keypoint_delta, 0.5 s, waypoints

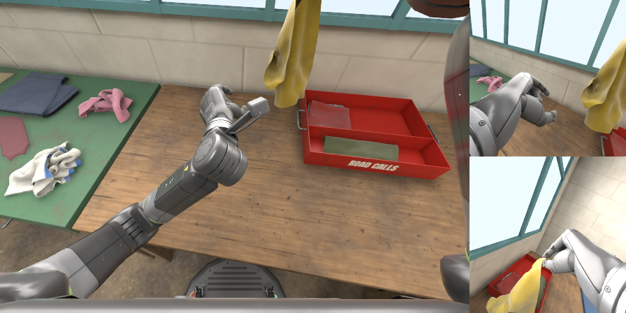R 145 84 498, 50 80 32, 84 -54 4, 0, tips 14 38 125, 17 53 126, 6 43 71, -10 40 63, -21 39 57. L 4 315 397, 45 50 74, 66 37 -66, 24, tips 14 -19 124, 15 -74 125, 7 -43 74, -10 -41 66, -21 -39 59. Base. Head 0 52. Camera 1369, 0 82 58, 100 0 0

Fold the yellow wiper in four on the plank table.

R500500500496502500503497500t501508498i501495499m500500499r500500500l500500500 L541500498463507521472497509t501499500i500501500m499500500r500500500l500500500 B500500500
